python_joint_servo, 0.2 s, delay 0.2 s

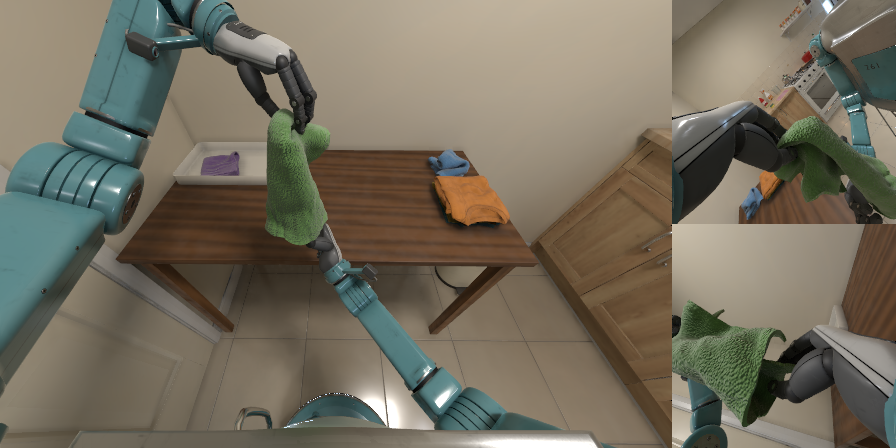R joints 15 -3 -35 80 163 -32 -37, 467 92 1000, 1 75 67, 99 6 -8, 22, tips 15 29 124, 21 64 125, 4 68 125. L joints 88 16 -34 66 109 -104 -50, 496 66 1193, -12 -32 -94, 32 88 -34, 1, tips 19 -41 123, 22 -59 126, 4 -55 124. Torso joints 300. Base. Head 0 49. Camera 149 0 1353, 66 0 -75, 0 -100 0
right.servo_j([0.267, -0.055, -0.610, 1.404, 2.851, -0.557, -0.637])
right.gripper.move(0.022)
right.move_thumb(0.015, 0.029, 0.124)
right.move_index(0.021, 0.064, 0.125)
right.move_middle(0.004, 0.068, 0.125)
left.servo_j([1.531, 0.273, -0.587, 1.143, 1.904, -1.822, -0.876])
left.gripper.move(0.001)
left.move_thumb(0.019, -0.041, 0.123)
left.move_index(0.022, -0.059, 0.126)
left.move_middle(0.004, -0.055, 0.124)
torso.move(0.300)
base.move(0.000, 0.000, 0.000)
head.move(-0.001, 0.849)

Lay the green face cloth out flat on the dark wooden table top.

right.gripper.move(0.015)
right.move_thumb(0.016, 0.034, 0.123)
right.move_index(0.021, 0.061, 0.125)
right.move_middle(0.004, 0.065, 0.125)
left.servo_j([1.531, 0.272, -0.587, 1.143, 1.904, -1.823, -0.877])
left.gripper.move(0.000)
left.move_thumb(0.017, -0.056, 0.117)
left.move_index(0.021, -0.046, 0.120)
left.move_middle(0.004, -0.052, 0.122)
head.move(0.001, 0.850)
